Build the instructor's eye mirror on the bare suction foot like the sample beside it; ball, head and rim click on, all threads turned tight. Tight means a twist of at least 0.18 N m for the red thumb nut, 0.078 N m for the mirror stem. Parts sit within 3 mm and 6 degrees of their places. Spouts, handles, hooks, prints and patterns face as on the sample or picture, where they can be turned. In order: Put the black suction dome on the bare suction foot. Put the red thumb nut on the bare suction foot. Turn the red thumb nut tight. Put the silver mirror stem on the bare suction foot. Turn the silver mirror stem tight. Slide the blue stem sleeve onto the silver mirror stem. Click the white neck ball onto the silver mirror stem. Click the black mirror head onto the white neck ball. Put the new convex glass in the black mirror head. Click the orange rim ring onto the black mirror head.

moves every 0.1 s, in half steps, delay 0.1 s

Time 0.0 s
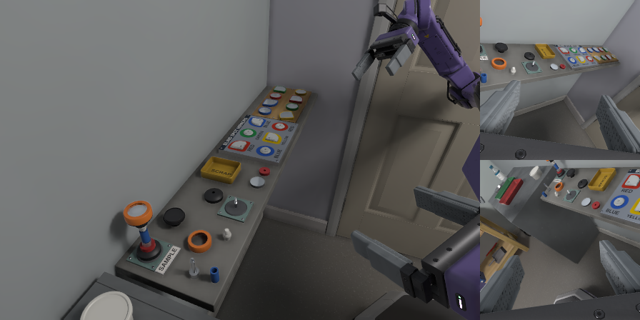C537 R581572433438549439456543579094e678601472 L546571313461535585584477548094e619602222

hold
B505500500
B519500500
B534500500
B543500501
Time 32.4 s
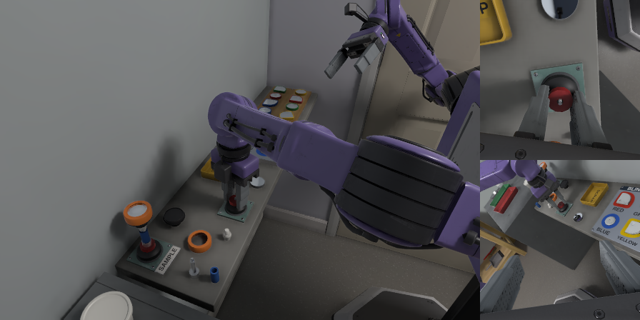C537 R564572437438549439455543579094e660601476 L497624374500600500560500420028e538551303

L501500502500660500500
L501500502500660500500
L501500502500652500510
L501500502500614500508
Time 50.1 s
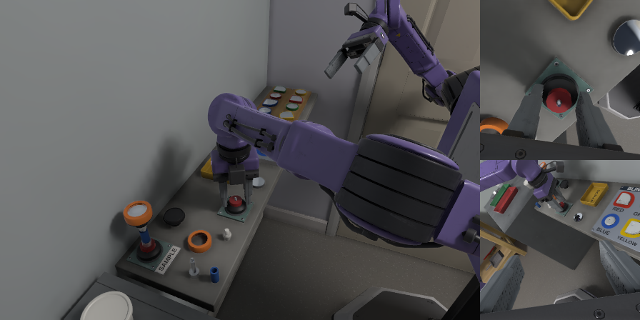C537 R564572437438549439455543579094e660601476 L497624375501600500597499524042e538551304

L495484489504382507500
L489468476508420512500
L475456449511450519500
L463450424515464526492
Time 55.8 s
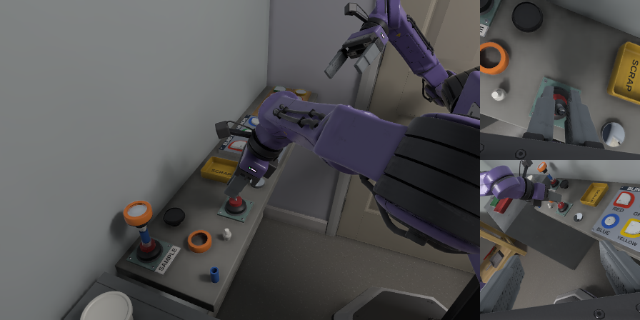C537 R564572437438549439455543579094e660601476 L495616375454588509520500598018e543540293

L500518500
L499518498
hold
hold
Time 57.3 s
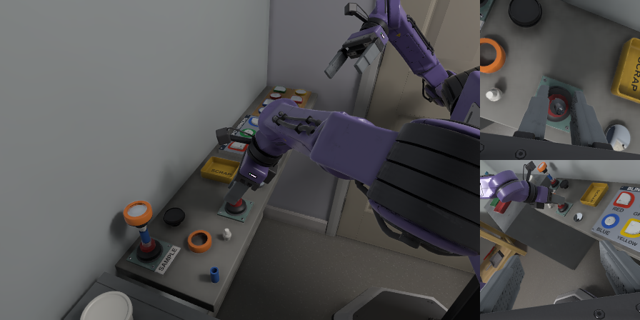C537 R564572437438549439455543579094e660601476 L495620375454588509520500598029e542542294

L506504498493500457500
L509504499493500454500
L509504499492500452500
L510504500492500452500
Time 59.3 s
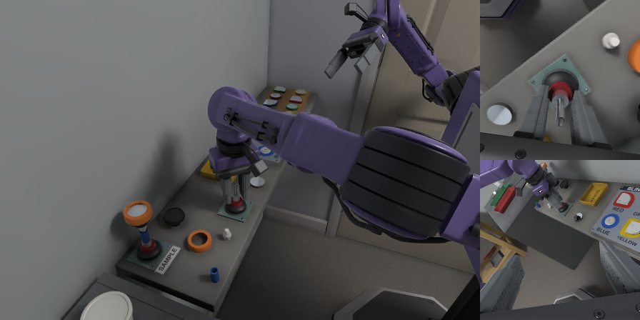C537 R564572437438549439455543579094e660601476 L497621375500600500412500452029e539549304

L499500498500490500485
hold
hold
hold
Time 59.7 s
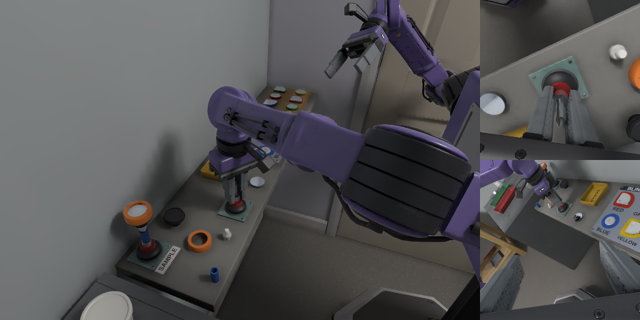C537 R564572437438549439455543579094e660601476 L497621374500600500416500445018e539548304

L500500500500500500493
L500500500500500500504
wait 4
L500500500500546500500
L500500500500592500500
L500500500500632500500
L500500500500650500500
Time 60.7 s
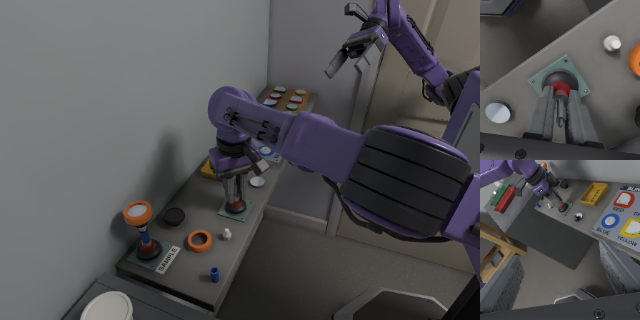C537 R564572437438549439455543579094e660601476 L497621374500600500403500476018e539549304

L500500500500656500500
L500500500498658501500
L500500500498658501500
L500500500498658501500
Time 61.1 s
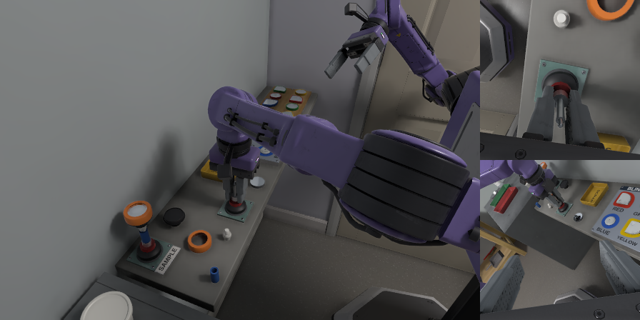C537 R564572437438549439455543579094e660601476 L497621374500600500416500554018e539550303

L500500500498658501500
L498500501500660500500
L498500501500660500500
L498500501500660500500
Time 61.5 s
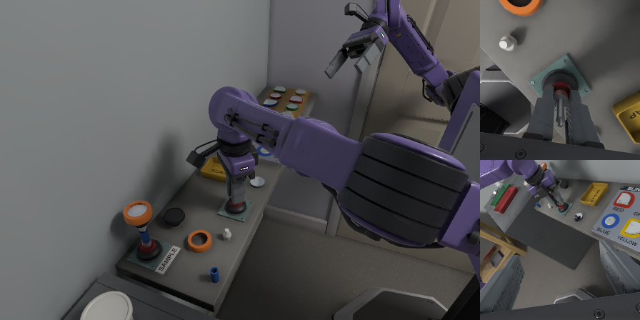C537 R564572437438549439455543579094e660601476 L497621374500600500472500596018e539550303

L498500501498660501500
L498500501498660501500
L498500501498660501500
L498500501498658501500
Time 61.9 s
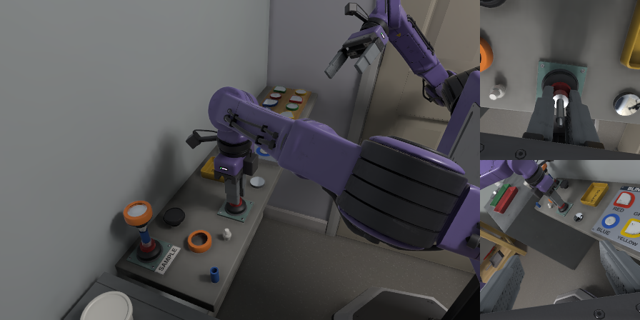C537 R564572437438549439455542579094e660601476 L497621374500600500552500586018e538551302

L499500503498658501500
L499500503498658501500
L499500503500660500500
L499500503500660500500
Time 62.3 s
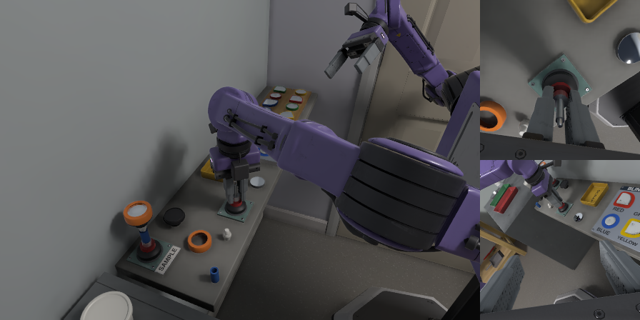C537 R564572437438549439455543579094e660601476 L497621374500600500598500521018e538551302

L499500503500660500500
L499500503500660500500
L501500504500660500500
L501500504500660500500
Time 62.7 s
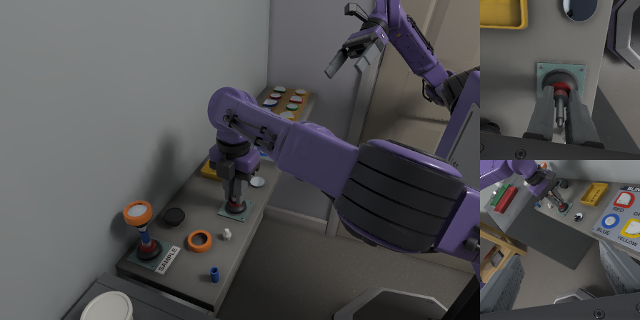C537 R564572437438549439455543579094e660601476 L497621374500600500582500442018e538551302

L502500503498660501500
L502500503498658501500
L502500503498658501500
L501500502499652498510
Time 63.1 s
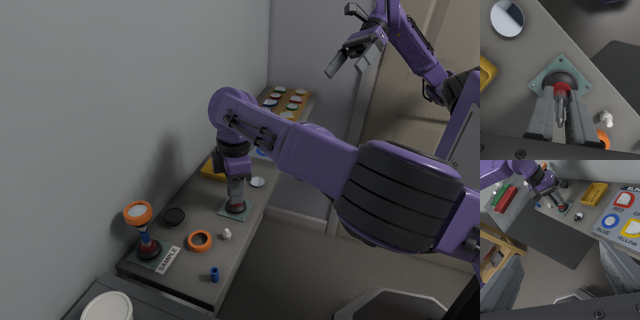C537 R564572437438549439455543579094e660601476 L497621374499600500513500401018e538552302

L501500502499614498509
L501500502499570498500
hold
hold
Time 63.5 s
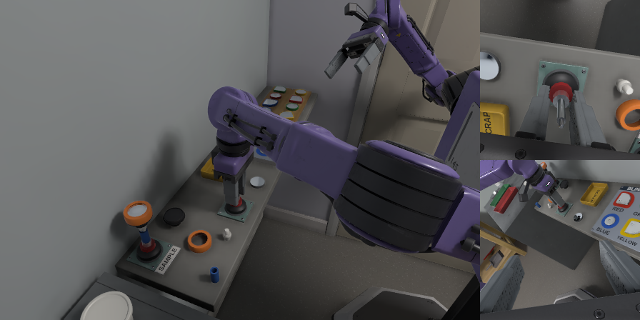C537 R564572437438549439456543579094e661601476 L497621375500600500457500410027e538552302

hold
hold
hold
L500500500500454500500e504492502
L500500500500408500500
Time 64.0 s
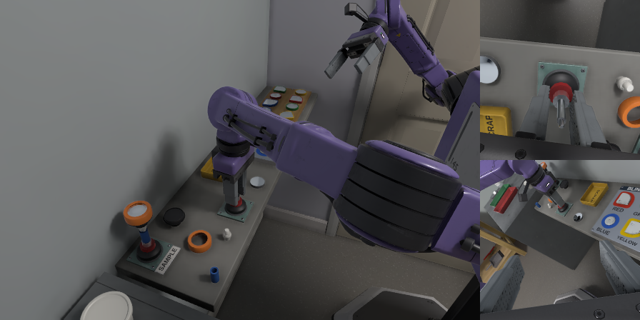C537 R564572437438549439456543579094e660601476 L497621375500600500454500411027e538552303

L500500500501368502500
L500500500501350502500
L502500499501344502500
L501500497500342500500
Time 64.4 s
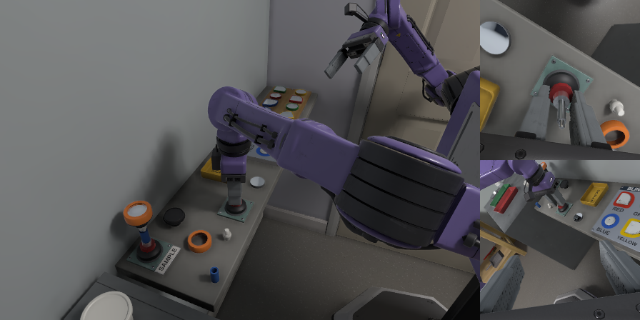C537 R564572437438549439455543579094e660601476 L497621375499600500516500401027e538551303

L502500499502340499500
L500500500502340499500
L500500500503340501500
L500500500501342502500
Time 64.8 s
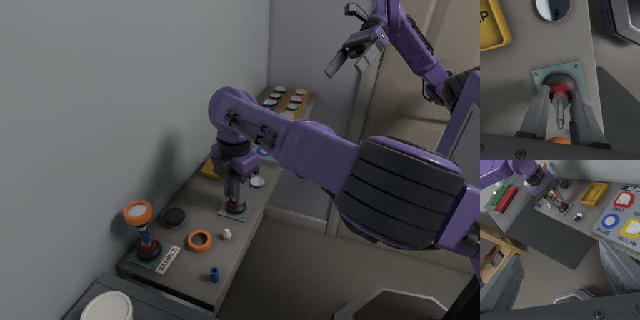C537 R564572437438549439455543579094e660601476 L497621374500600500577500436027e538551303

L500500500500342500500
L500498500500342500500
L500500500500340500500
L500500500500340500500e502494503
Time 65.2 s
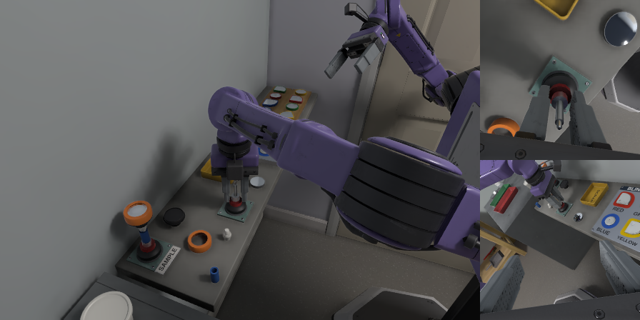C537 R564572437438549439455543579094e660601476 L497621375500600500599500513027e538551303

L500500500501340502500
L500500500501340502500
L500498500501342502500
L500498500500342500500
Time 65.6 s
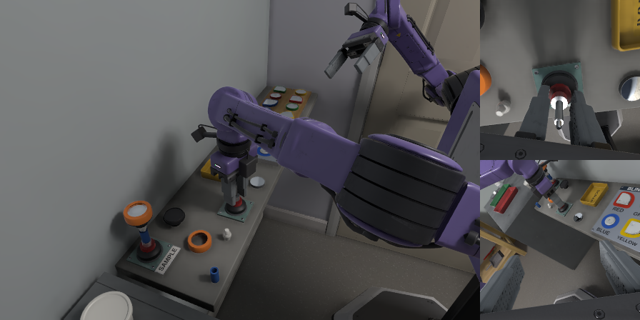C537 R564572437438549439455543579094e661601476 L497621375500600500558500582027e538550303

L500498500502342499500
L500500500502340499500
L500500500501340502500
L502500499500340500500
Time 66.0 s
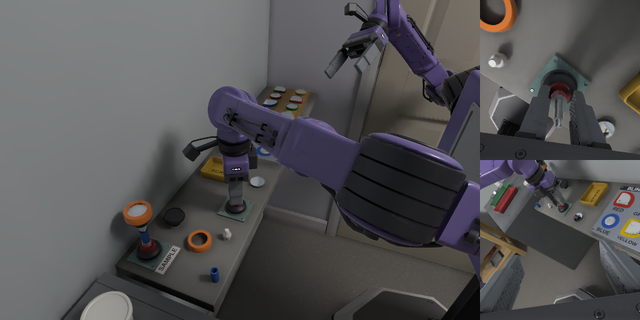C537 R564572437438549439455543579094e661601476 L497621375500600500480500598027e539550303

L500500500500340500500e505492504
L500500500500342500500
L500500500500342500500
L500500500500342500500
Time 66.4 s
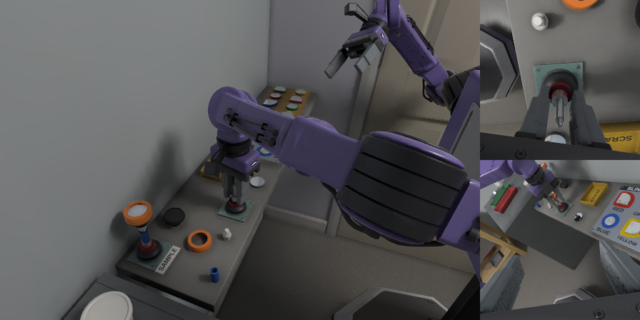C537 R564572437438549439455543579094e661601476 L497621375500600500414500552027e539550303

L500500500501340502500
L499500498501348502500
L502500499501386502500
L502500499502432499500
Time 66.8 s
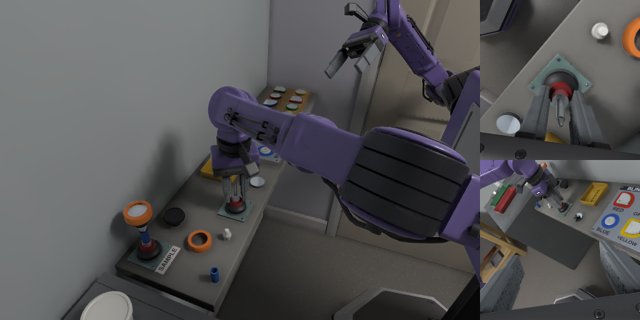C537 R564572437438549439455543579094e661601476 L497621375499600500404499473027e539549304

hold
L500500500500490500487
L500500500500496500500
hold
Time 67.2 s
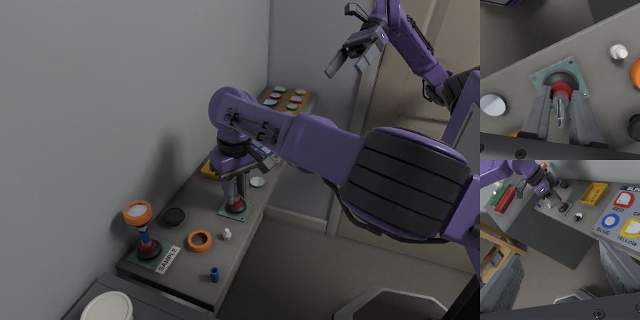C537 R564572437438549439455543579094e660601476 L497621374500600500416500446018e539549304

L500500500500500500493
hold
L500500500500500500504
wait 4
L500500500500546500500
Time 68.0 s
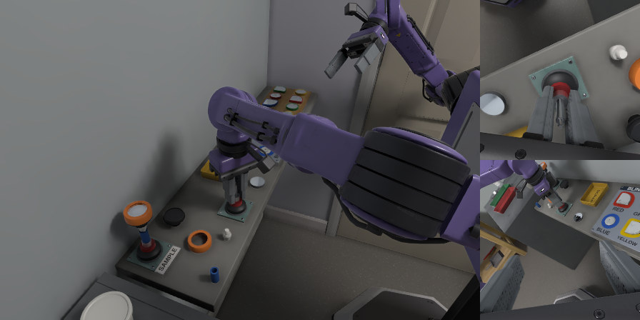C537 R564572437438549439455543579094e661601476 L497621374500600500416500445018e539549304

L500500500500592500500
L500500500500632500500
L500500500500650500500
L500500500498656501500
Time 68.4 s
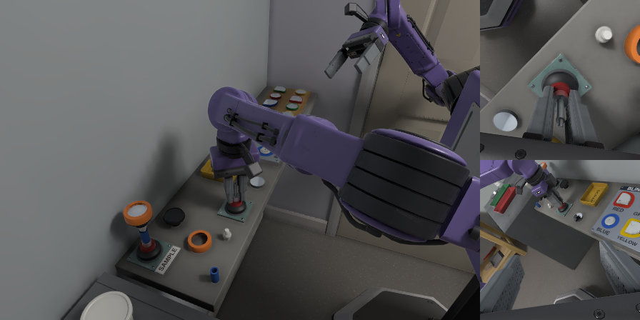C537 R564572437438549439455543579094e661601476 L497621374500600500401500486018e539549303

L500500500498658501500
L500500500498658501500
L500500500498658501500
L500500500498660501500
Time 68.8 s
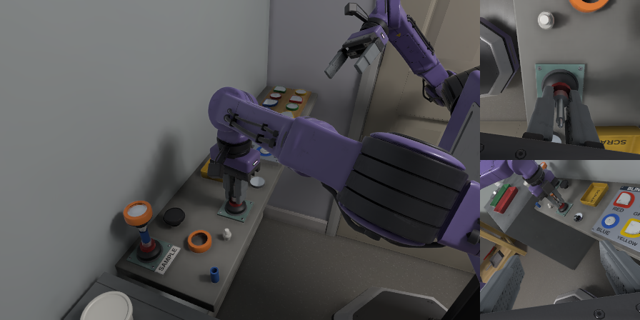C537 R564572437438549439455543579094e661601476 L497621374500600500422500562018e539550303

L498500501498660501500
L498500501498660501500
L498500501497660499500
L498500501497660499500
